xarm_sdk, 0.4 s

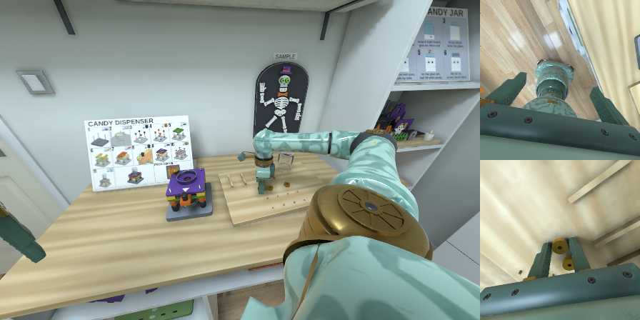R 323 -554 32, -1 0 -100, 43 -90 0, 32. L 412 18 285, 0 0 -100, 0 -100 0, 110. Base. Head -60 32. Camera 144 -78 478, 43 -73 -53, -86 -51 0
right.set_servo_cartesian([323.3, -554.4, 32.0, -180.0, 0.3, 25.4])
right.set_gripper_position(246)
left.set_servo_cartesian([411.9, 17.8, 285.0, -180.0, 0.0, 0.0])
left.set_gripper_position(850)
base.move(0.0, 0.0, 0.0)
head.move(-59.5, 31.8)

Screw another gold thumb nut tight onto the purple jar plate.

right.set_servo_cartesian([323.7, -554.6, 31.5, -180.0, 0.3, 25.4])
right.set_gripper_position(122)
base.move(0.1, 0.1, 0.0)
